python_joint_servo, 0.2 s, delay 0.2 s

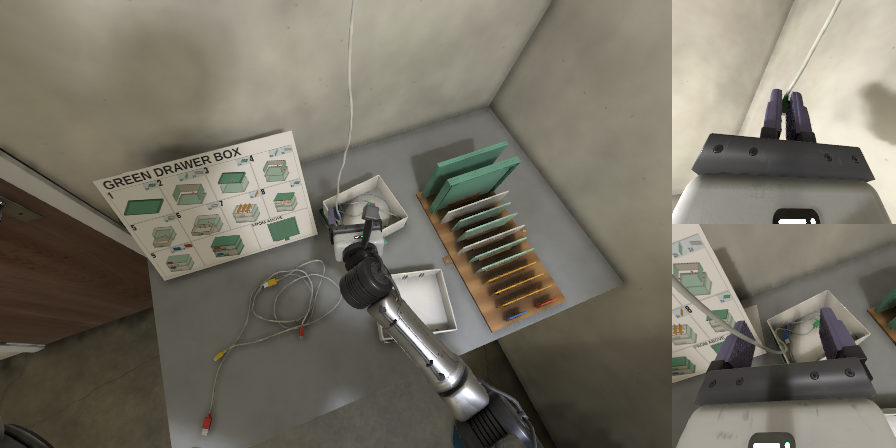R joints 21 10 -57 103 -25 -50 -131, 506 69 197, 87 38 -32, 40 -92 0, 80. L joints 140 21 -87 63 108 -80 -139, 545 75 912, 67 -40 -63, 29 92 -27, 10. Torso joints 576. Base. Head 17 66. Camera 217 17 802, 39 12 -91, 29 -96 0
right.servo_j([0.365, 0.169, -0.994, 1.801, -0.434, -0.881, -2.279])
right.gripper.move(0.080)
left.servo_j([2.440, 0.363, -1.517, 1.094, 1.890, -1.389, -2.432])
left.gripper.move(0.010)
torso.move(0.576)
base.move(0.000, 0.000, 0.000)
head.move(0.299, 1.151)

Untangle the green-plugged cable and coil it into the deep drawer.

right.servo_j([0.465, 0.128, -0.985, 1.762, -0.348, -0.923, -2.314])
right.gripper.move(0.050)
left.servo_j([2.440, 0.363, -1.517, 1.095, 1.891, -1.389, -2.431])
left.gripper.move(0.000)
